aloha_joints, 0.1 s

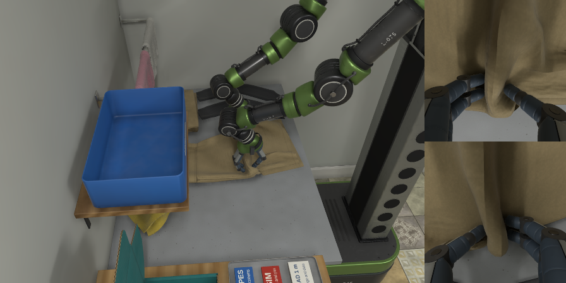R joints -13 27 33 5 -100 7, 487 -117 18, 1 0 -100, 100 8 1, 27, tips 0 -21 143, 12 23 145, -12 23 145. L joints -16 24 39 13 -100 19, 469 84 19, 0 0 -100, -100 -8 0, 26, tips 0 21 142, 12 -23 145, -12 -22 145. Torso joints 758. Base. Camera 615 985 1001, -1 -73 -68, -100 5 -3
[-0.280, 0.419, 0.681, 0.231, -1.754, 0.329, 0.21, 0.000, 0.021, 0.142, 0.012, -0.023, 0.145, -0.012, -0.022, 0.145, -0.226, 0.476, 0.583, 0.095, -1.740, 0.129, 0.21, 0.000, -0.021, 0.143, 0.012, 0.023, 0.145, -0.012, 0.023, 0.145, 0.758, 0.000, 0.000, 0.000]

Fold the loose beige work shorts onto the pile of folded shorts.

[-0.280, 0.421, 0.675, 0.231, -1.751, 0.328, 0.27, 0.000, 0.027, 0.145, 0.012, -0.027, 0.146, -0.012, -0.027, 0.146, -0.226, 0.479, 0.571, 0.094, -1.735, 0.129, 0.27, 0.000, -0.027, 0.145, 0.012, 0.027, 0.146, -0.012, 0.027, 0.146, 0.757, 0.000, 0.000, -0.001]
